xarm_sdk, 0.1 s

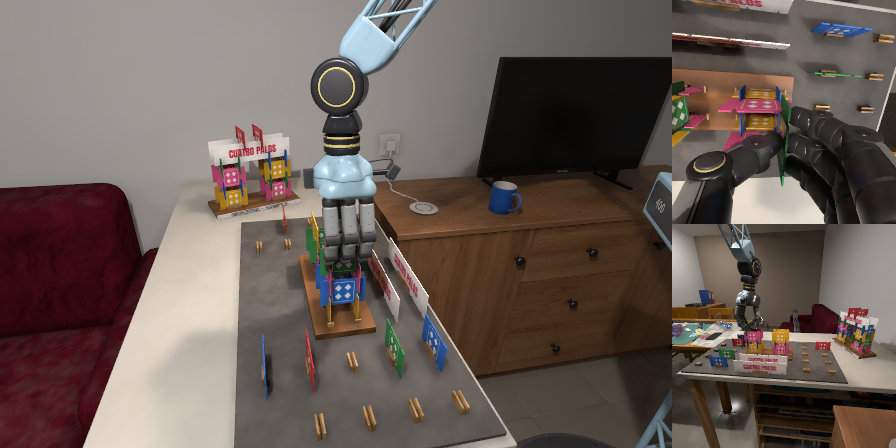R 668 126 184, -8 10 -99, -55 82 13, 1, tips 0 -13 176, 30 12 178, 0 11 177, -30 10 178. Base. Camera 471 686 552, 31 -82 -47, -93 -36 2
arm.set_servo_cartesian([668.1, 126.2, 183.6, 172.6, -0.6, -146.1])
arm.set_gripper_position(5)
arm.move_thumb(0.0, -13.4, 175.8)
arm.move_index(30.3, 11.7, 178.4)
arm.move_middle(0.0, 10.8, 177.0)
arm.move_ring(-30.3, 9.5, 178.0)
base.move(0.0, 0.0, 0.0)

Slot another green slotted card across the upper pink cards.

arm.set_servo_cartesian([668.1, 126.2, 183.8, 172.6, -0.6, -146.1])
arm.set_gripper_position(60)
arm.move_thumb(0.0, -20.4, 175.8)
arm.move_index(30.3, 17.7, 178.4)
arm.move_middle(0.0, 16.8, 178.0)
arm.move_ring(-30.3, 16.6, 178.0)
